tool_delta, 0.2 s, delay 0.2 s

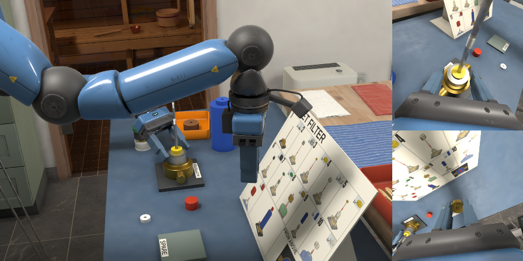R 72 458 782, 0 100 0, -19 0 -98, 27. L -89 621 1178, 54 62 -57, -73 0 -69, 62. Base. Camera 695, -2 43 90, 100 5 0

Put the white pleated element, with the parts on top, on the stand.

R500500500500500500492 L471489426500500500506 B500500500
